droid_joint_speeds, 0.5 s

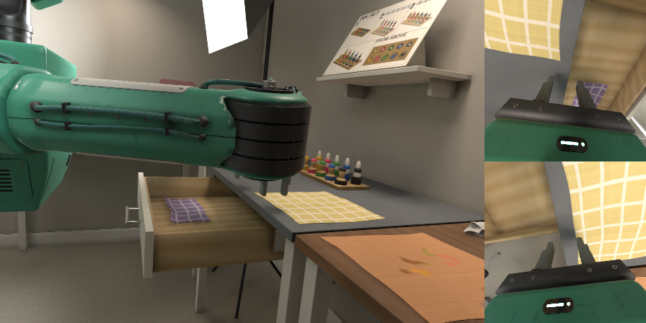R joints 90 29 -83 92 91 -97 -27, 615 -110 853, -1 1 -100, 100 1 -1, 46. L joints 91 25 -85 91 91 -96 -24, 612 75 851, -1 0 -100, -100 0 1, 46. Torso joints 457. Base. Camera 280 -768 1040, 35 92 -17, 94 -34 8

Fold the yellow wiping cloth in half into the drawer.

[0.01, -0.03, -0.01, -0.49, -0.06, 0.00, -0.49, 0.58, 0.02, -0.40, -0.01, -0.71, -0.04, 0.00, -0.29, 0.58, -0.003, 0.000, 0.000, 0.000]
